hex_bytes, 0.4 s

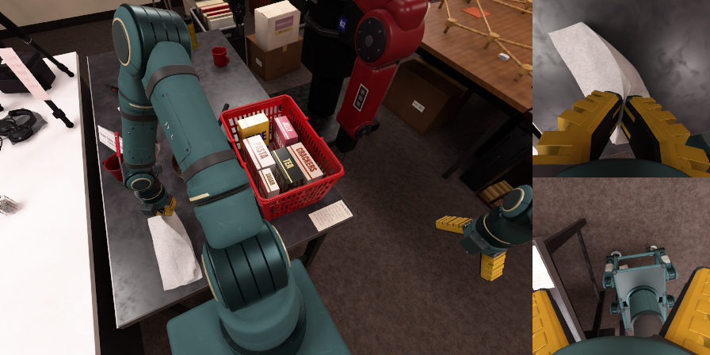R 449 567 191, 0 100 0, 42 0 -91, 87. L -318 705 362, 0 100 0, 100 0 -7, 1. Camera 1614, 0 82 57, 100 0 0

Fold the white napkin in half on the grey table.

80080080080080080000A7D05B89BF7FF7F589AFBF
